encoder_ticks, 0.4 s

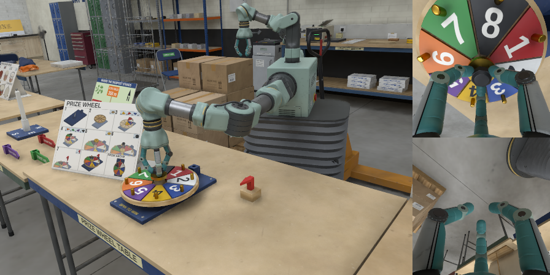R joints 158 62 -134 84 -124 147 54, 383 -487 1130, 0 0 -100, 15 99 0, 30, tips 0 -23 147, 20 12 147, -20 12 147. L joints 64 87 -50 81 -141 129 -167, 354 646 901, 0 0 -100, -39 -92 0, 27, tips 0 22 146, 18 -12 146, -18 -11 145. Torso joints 254. Base. Camera -232 1548 1404, 38 -86 -35, -92 -38 -6
3850,2751,525,3000,640,3724,2668,30,0,-23,147,20,12,147,-20,12,147,2772,3038,1478,2967,449,3521,153,27,0,22,146,18,-12,146,-18,-11,145,254,0,0,2048

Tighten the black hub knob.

3850,2751,525,3000,640,3724,2668,31,0,-23,147,20,11,147,-20,11,147,2767,3040,1484,2968,453,3522,225,33,0,26,146,21,-13,146,-21,-12,146,254,0,0,2048
